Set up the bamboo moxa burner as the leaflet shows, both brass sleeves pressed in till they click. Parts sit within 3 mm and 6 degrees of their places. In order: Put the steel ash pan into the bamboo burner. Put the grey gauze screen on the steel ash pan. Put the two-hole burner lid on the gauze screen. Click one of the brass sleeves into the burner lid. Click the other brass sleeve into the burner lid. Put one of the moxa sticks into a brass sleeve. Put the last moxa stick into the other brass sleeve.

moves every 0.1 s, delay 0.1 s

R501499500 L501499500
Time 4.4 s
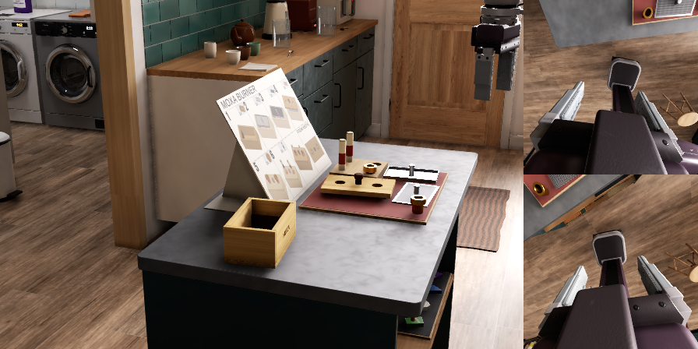C519 R655592643499600500564500577094e695479632 L608578587500600500564500577094e650472561

B501502496
B505506485
B511512470
B516517456
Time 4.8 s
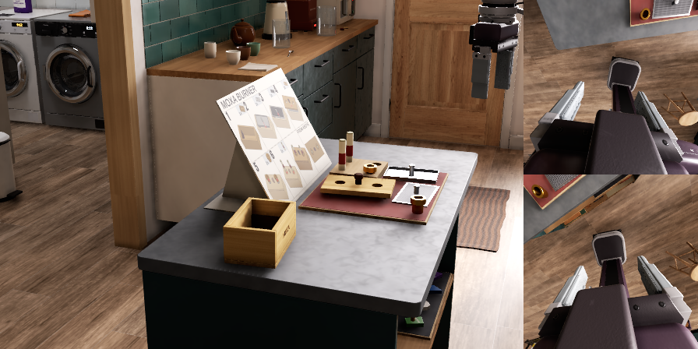C519 R656592644499600500566501575094e695479632 L607578590500600500566500575094e648472562

B520521444
B523524436
B525526431
R501500500 B526527429
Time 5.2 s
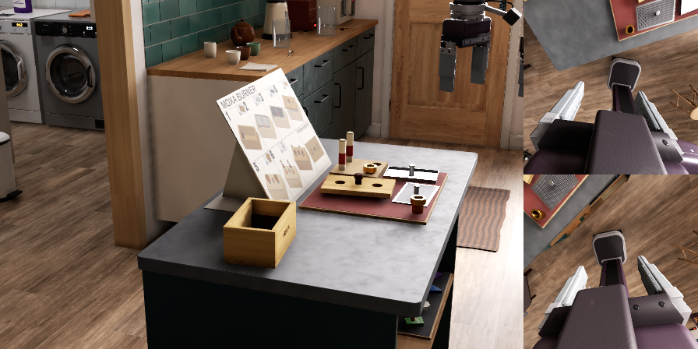C519 R654592652499600500578500562094e692479632 L597578607501600500578499562094e635472571

B525526431
B523523437
B520520445
B515517457
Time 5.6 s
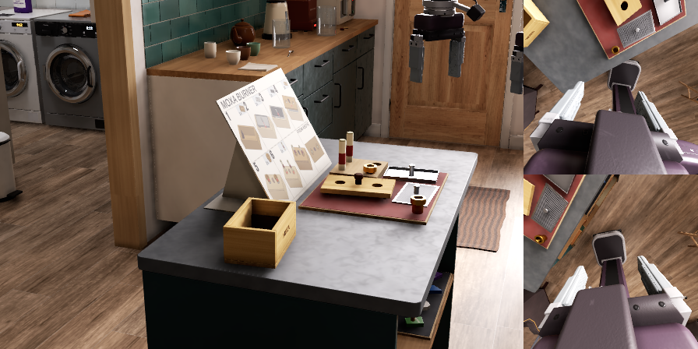C519 R655592661500600500589500545094e689479634 L590579628501600500589499545094e620472586

B510512470
B505505485
hold
hold
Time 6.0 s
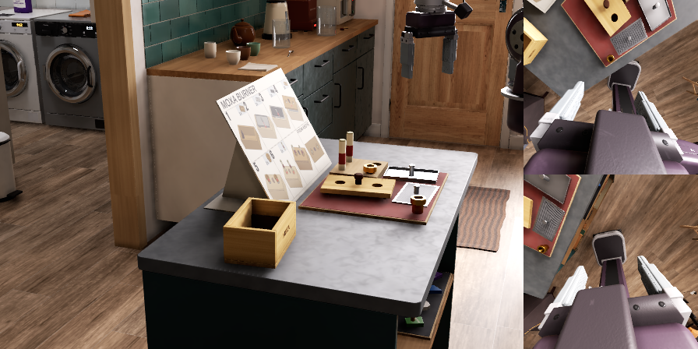C519 R657592664500600500593500538094e688479635 L589579637501600500592499538094e615472593

hold
hold
hold
L500500499
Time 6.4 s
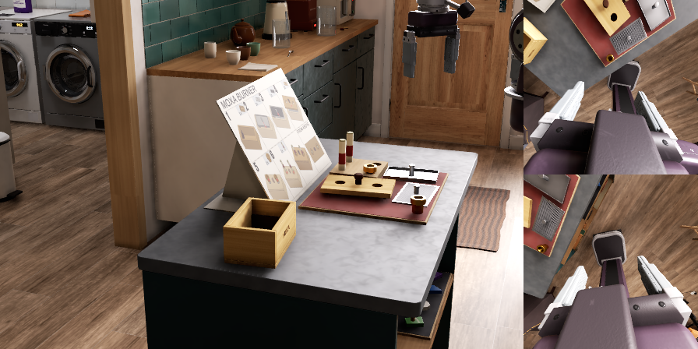C519 R657592664499600500592500538094e687479635 L590578637501600500592500539094e614472594

hold
hold
hold
L502508507500503500496
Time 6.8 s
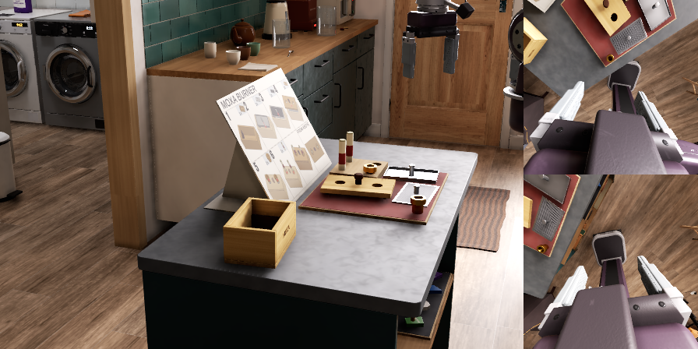C519 R657592664499600500592500538094e687479635 L590578636501600500592500539094e614472593

L502517517500506500489
L503525526500509500500
L503530532501511500493
L504533534501511500500
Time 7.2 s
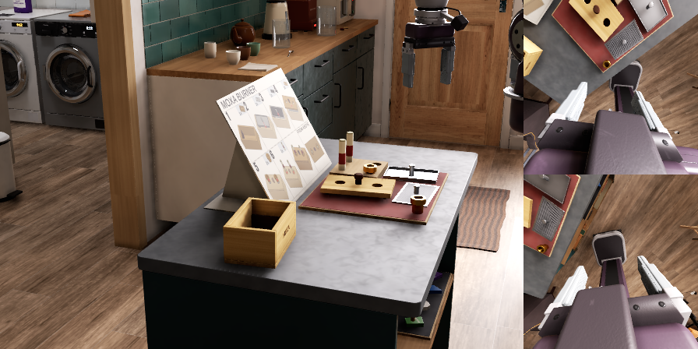C519 R657592664499600500592500538094e687479635 L591587645501600499596500529076e611476602

L504533534501512500493
L505533533501512501500
L505533533501512501493
L504533534501512500500
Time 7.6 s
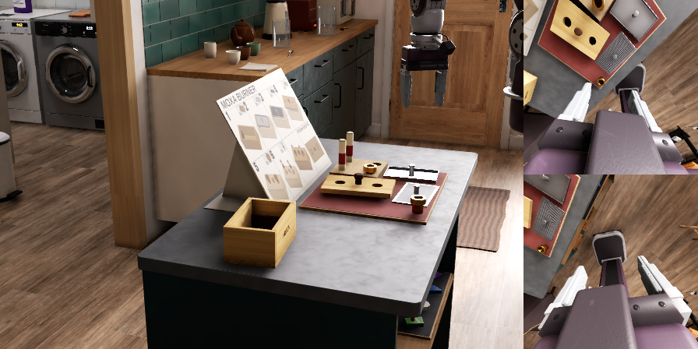C519 R657592664499600500592500538094e687479635 L593602660500600499599500512062e608486620

L503534535502512500493
L503534535502512500500
L504534534502512500493
L504533534501511500500
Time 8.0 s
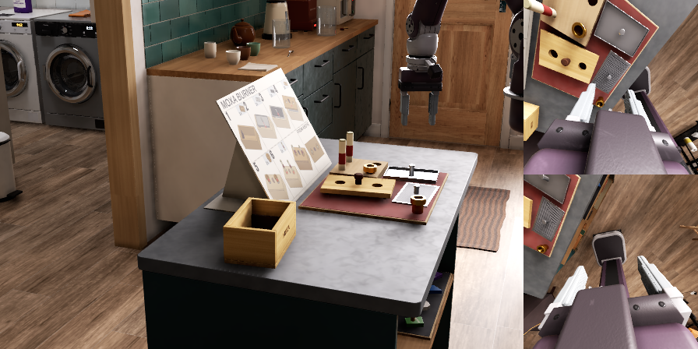C519 R657592664499600500592500538094e687479635 L594618675501600499600499493048e607501635

L504533534501511501493
L504533534502512501500
L504533534502512500495
L503530529502511500500
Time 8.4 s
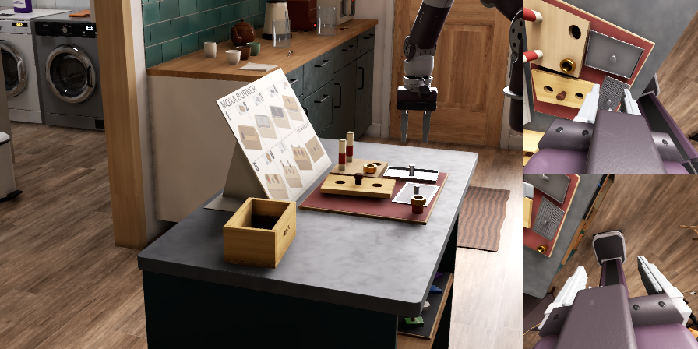C519 R657592664499600500592500538094e687479635 L596633690500600499597499476036e607519646

L502527523501509501500
L502522514501505501500
L501516506
L500509503
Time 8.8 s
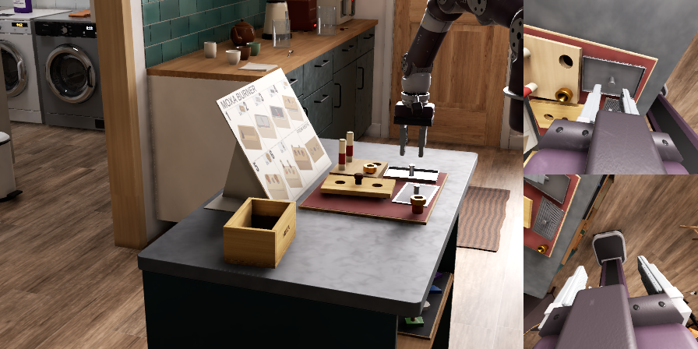C519 R657592664499600500592500538094e688479635 L598644698500600499594500466036e609535651

L500504501
hold
hold
hold
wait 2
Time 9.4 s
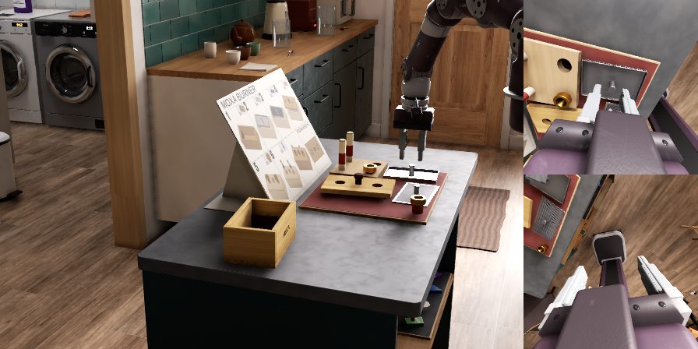C519 R657592664499600500592500538094e687479635 L597646699500600500594500466036e609538651

L501498498
hold
L500498498
hold
hold
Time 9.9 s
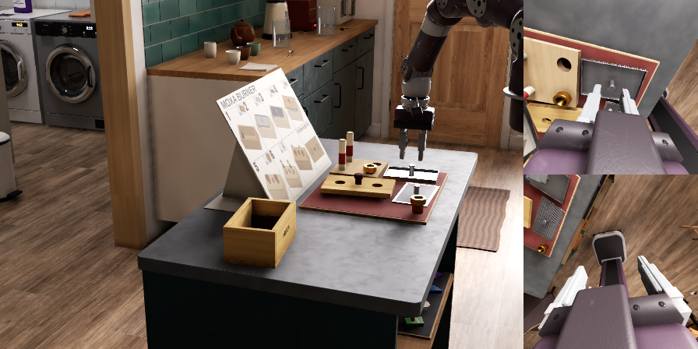C519 R657592664499600500592500538094e687479635 L597646698500600500594500466036e609538651

L501509499500500500497
L502519499501500499496
L502520498
L501515498500499500500
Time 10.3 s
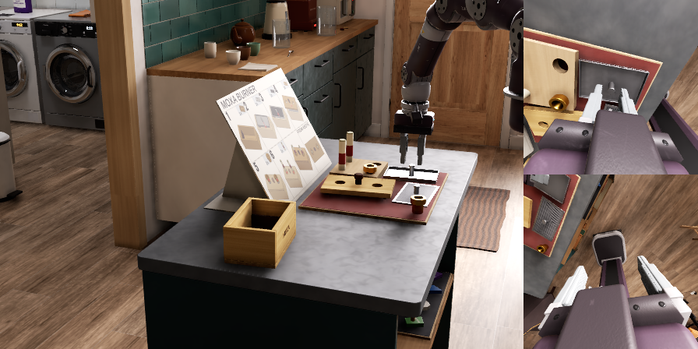C519 R657592664499600500592500538094e687479635 L598650698500600500594500466032e608542652

L501509499
L501503499
hold
L500499499
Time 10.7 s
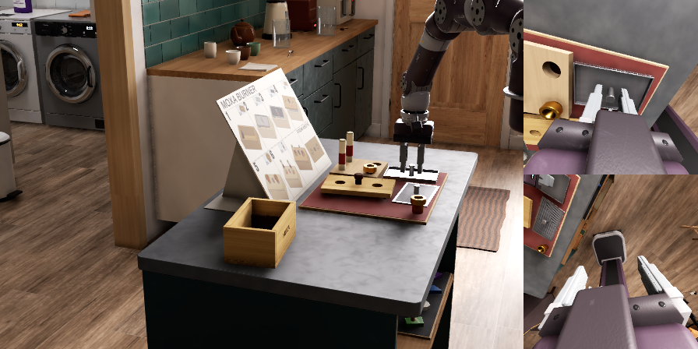C519 R657592664499600500592500538094e688479635 L598655698500600500594499467032e608546652

hold
L500499499501500500468
hold
L501499499500500500500
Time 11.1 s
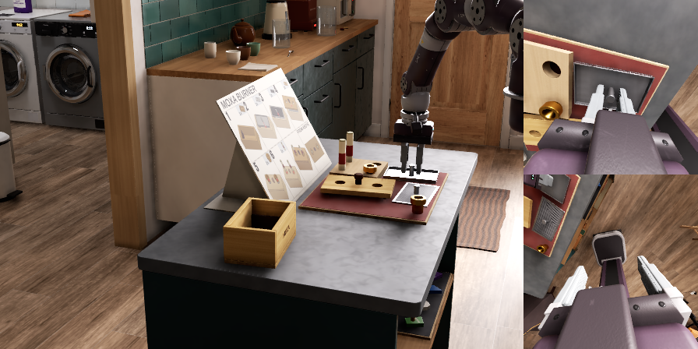C519 R657592664499600500592500538094e687479635 L598655698500600501594500467014e608546652

hold
hold
hold
L500486499
L499471498
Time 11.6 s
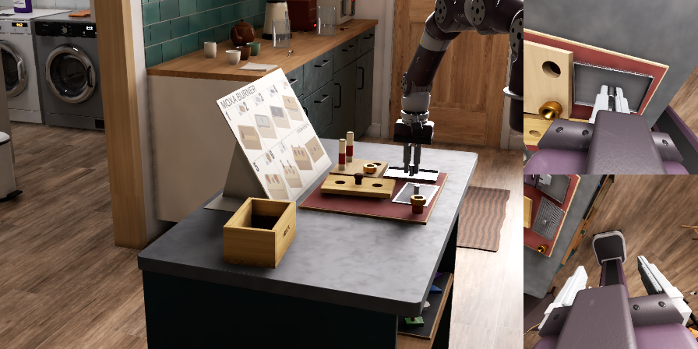C519 R657592664499600500592500538094e687479635 L598655698500600500594500467014e608546652

L495459493
L490456486
L484463480500497500500
L480475476500493501500
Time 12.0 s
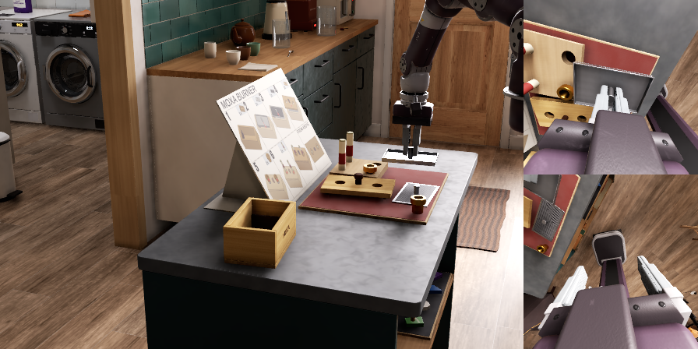C519 R657592664499600500592500538094e687479635 L595640695500600501594500467014e607530649

L479486475499487501500
L478491475500483501500
L473495470500483502500
L468496464501483502500
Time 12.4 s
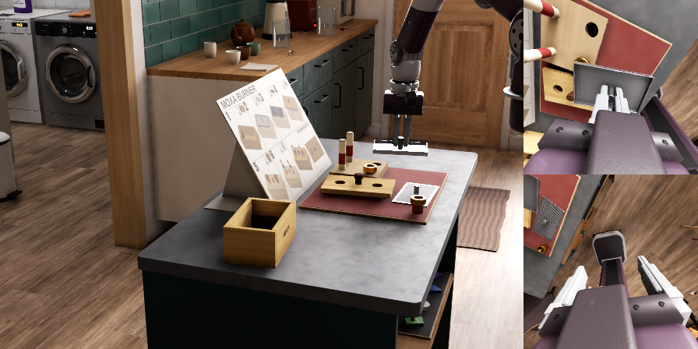C519 R657592664499600500592500538094e687479635 L586633685499600502599501484014e601520644

L466497460501483502500
L465497460500483502500
L465497460500483501500
L465497460500483502500
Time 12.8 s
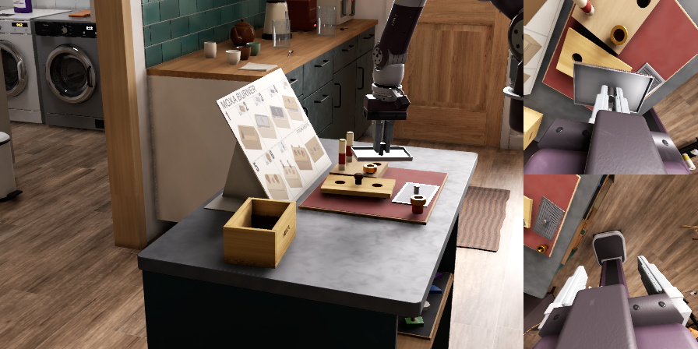C519 R657592664499600500592500538094e688479635 L570632670496600502599504510014e591515636

L465498460500483502500
L465497461501483502500
L465497460501483502500
L466497460500483502500
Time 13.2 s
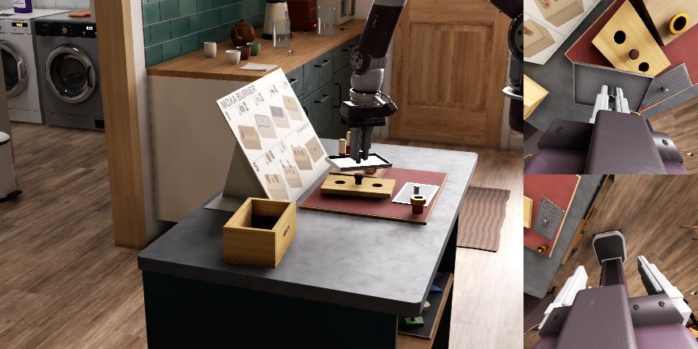C519 R657592664499600500592500538094e687479635 L554631653494600503593505535014e580512626

L466497460500483502500
L465497460500483502500
L465496460500483502500
L465496460500483502500
